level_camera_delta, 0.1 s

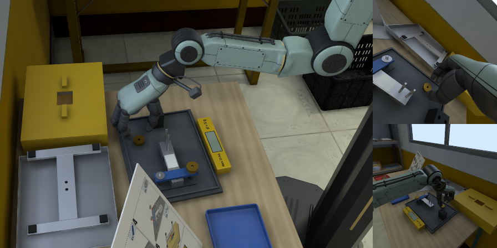R -56 888 780, 0 100 0, -93 0 -36, 35, tips 19 29 149, 30 83 150, 8 83 150, -13 49 80. Base. Camera 951, 6 74 67, 100 -8 0

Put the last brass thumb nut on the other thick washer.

R500499497500500500501t500500500m500500500r500500500
